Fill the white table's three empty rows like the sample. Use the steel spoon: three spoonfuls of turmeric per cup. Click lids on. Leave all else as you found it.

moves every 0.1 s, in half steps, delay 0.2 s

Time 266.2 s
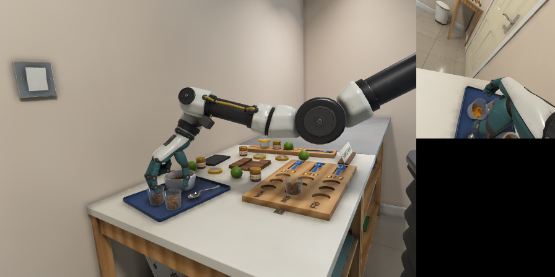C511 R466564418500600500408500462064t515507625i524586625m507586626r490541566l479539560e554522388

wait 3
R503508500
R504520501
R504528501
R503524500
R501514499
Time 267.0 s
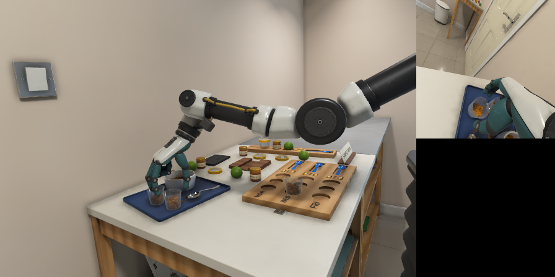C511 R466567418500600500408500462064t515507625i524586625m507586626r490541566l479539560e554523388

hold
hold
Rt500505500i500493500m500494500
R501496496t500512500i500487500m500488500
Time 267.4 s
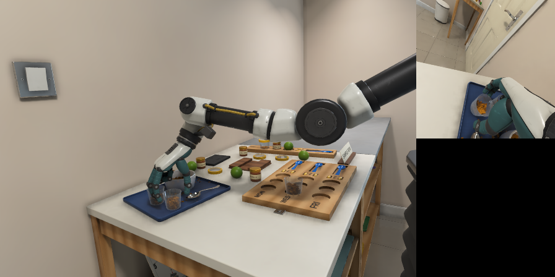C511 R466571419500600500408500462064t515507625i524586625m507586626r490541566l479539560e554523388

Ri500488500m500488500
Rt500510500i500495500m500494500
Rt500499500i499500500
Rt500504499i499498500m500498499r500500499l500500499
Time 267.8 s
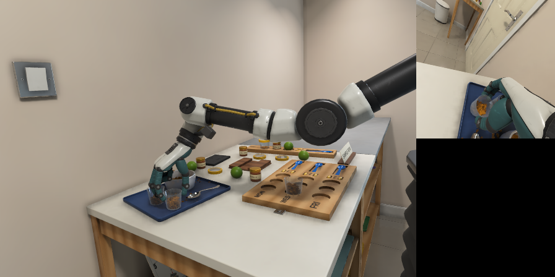C511 R466570418500600500408500462044t515516625i524575625m507575626r490541566l479539560e554523388

Rt500508498i499495499m500495498r500500497l500500497
Rt500511498i500494499l501500497
R504492498r500500497
R518474501t501512499i500494500m499494499r500500497l501501497
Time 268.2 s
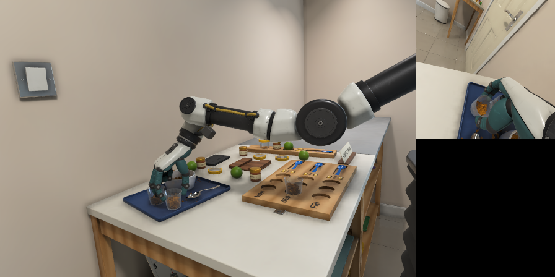C511 R466570418500600500408500462043t515517624i523574625m507574625r490541565l479539558e554523388

R537456507500504500500
R567456513500508500500i499493499r500500497
R593468518500510500500r500500497l500500498
R610482523500512500500
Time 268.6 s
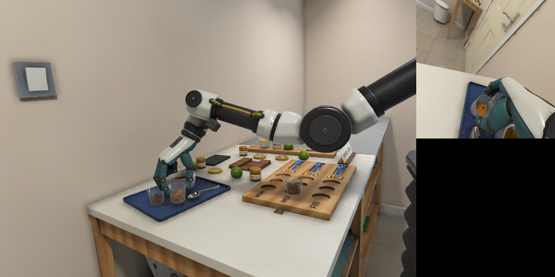C511 R471565420500600500407500463042t515517624i524574626m506574625r490541561l479540555e557527388

R614488524499512499500i499494499r500501497l500500498
R614494524499512499500
R613496523500512497500
R614498524500512497500r499501498l500501499
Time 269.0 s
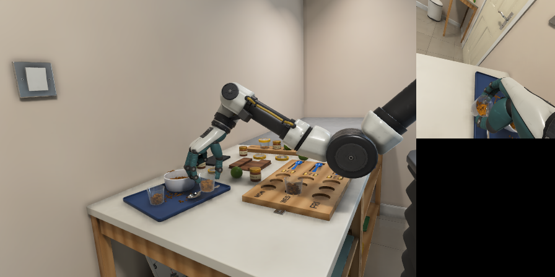C511 R493562424499600500404499471042t515517625i524573625m506573625r490541558l479540553e571542389

R616498525499512499500
R614502527500512500500
R611504524500512500500
R597508519499510499500t500512498i500494499r500501499l500501500
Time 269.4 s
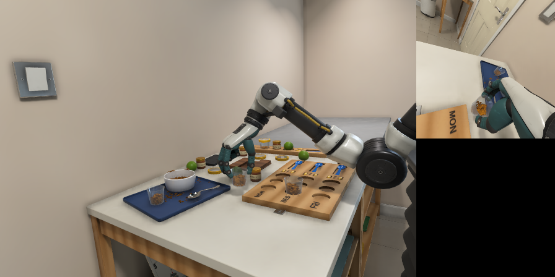C511 R516562429500600500402500480042t515517625i523574625m506573625r490542556l479541551e592551396

R575512513499508499500
R543510507
R516504501
hold
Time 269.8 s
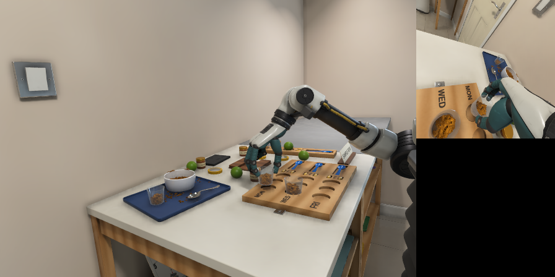C511 R534564433500600500401500486041t515517624i524573625m506573625r490543556l478542551e620551407

hold
hold
hold
R500512497
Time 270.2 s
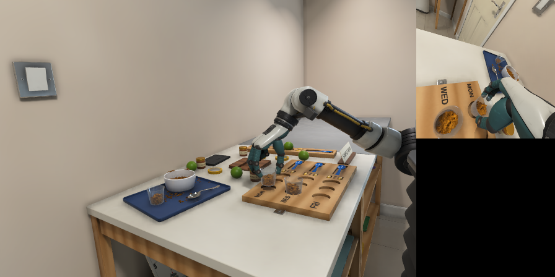C511 R535565433500600500401500486041t515517624i524573625m506574625r490543556l478542551e623550408

R500524497
R500522497
hold
hold
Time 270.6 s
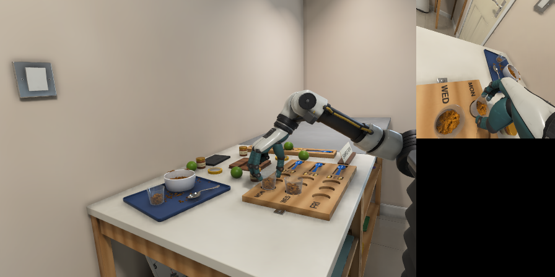C511 R535568434500600500401500486041t515517624i524573625m506574625r490543556l478542551e623551407

hold
hold
hold
R500496494
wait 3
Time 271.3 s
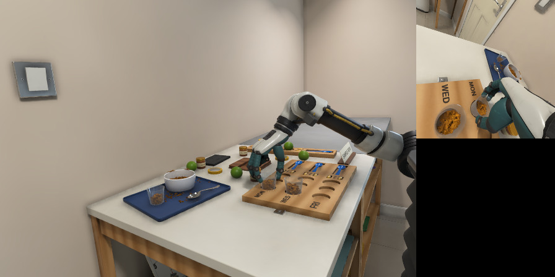C511 R535569433500600500401500486041t515517624i524573625m506574625r490543556l478542551e624552406

hold
Rt501510499i499495499m501496499
Rt500504500i500498500m500498500
Rt500499500i500501500m500501500
Rt500497500i500503500m499503500
Rt500496500i500505500m500505500
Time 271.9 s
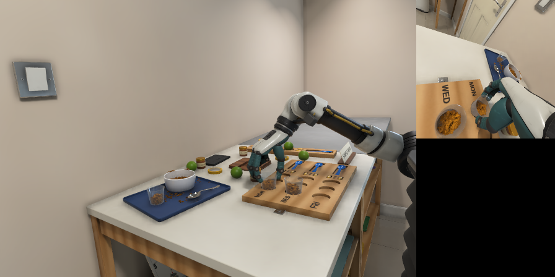C511 R535569433500600500401500486043t515516625i524574626m506574626r490543556l478542551e624552406

Rt500492500i500509500m500509500r500499504l501498502
Rt500495500i500507500l501497503
Rt500498500m500504500r500498507l500498505
Rt501498500i500503500m500503500l500499504
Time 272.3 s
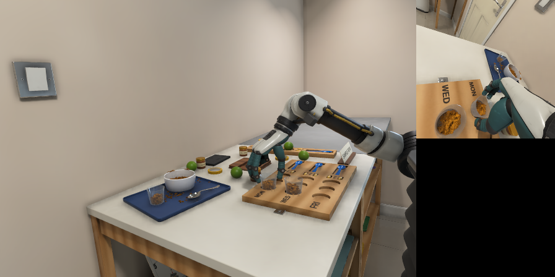C511 R535569433500600500401500486056t514510625i524581626m506581626r490542558l478541552e624552406

R501480499i500503500r500500504
R500460497r500500502l501500502
R499450499r500500502l501500502
R500452497
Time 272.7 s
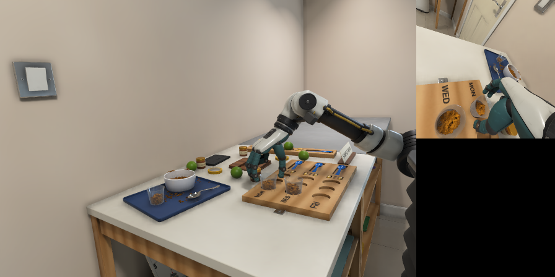C511 R535566433500600500401500486063t515508625i524585626m506585626r490541564l478539557e624551407

R500466497r500500502l500500502
hold
hold
hold
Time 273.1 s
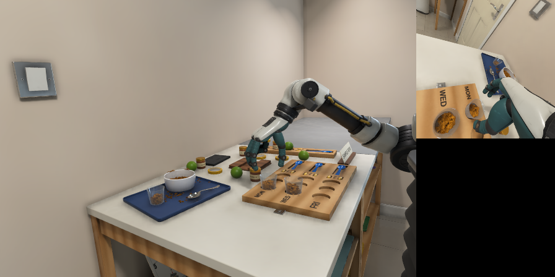C511 R535559433500600500401500486063t515508625i524586626m506585626r490541566l479539559e622549411

B500500502
B500500511
B501500526
B501500544
B501500558
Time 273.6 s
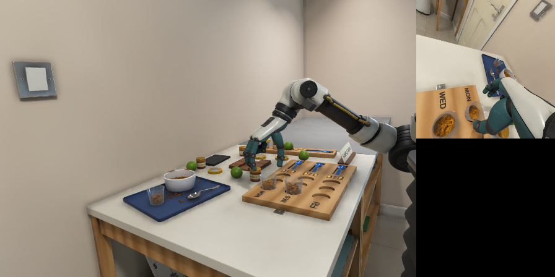C511 R533559432500600500401500484063t515507625i524586626m506585626r490541566l478539560e621549411

B501500567
B502500569
B502500566
B501499559
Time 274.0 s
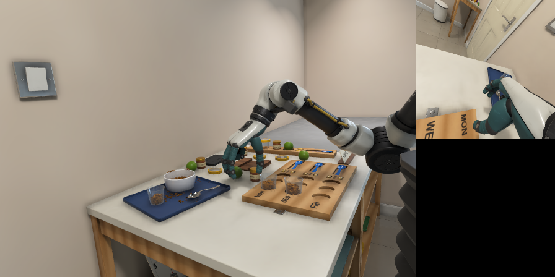C511 R514559418500600500405500468063t515507625i524586626m506585626r490541566l478539560e607549412

R501496499 B501499547
B501500531
hold
hold
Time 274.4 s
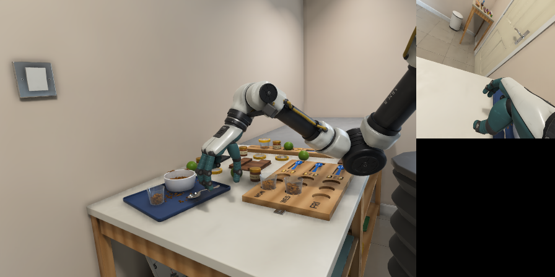C511 R499559403500600500412500453063t515507625i524586626m506585626r490541566l478539560e589548412

hold
hold
hold
hold
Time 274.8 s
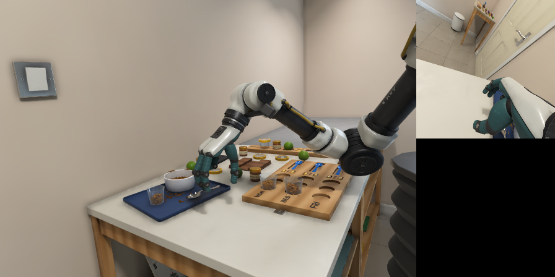C511 R499559402500600500412500453063t515507625i524586626m506585626r490541566l478539560e588548412

hold
R479496508500502500500
R456496521
R432498535500504500500
R420498543500506500500
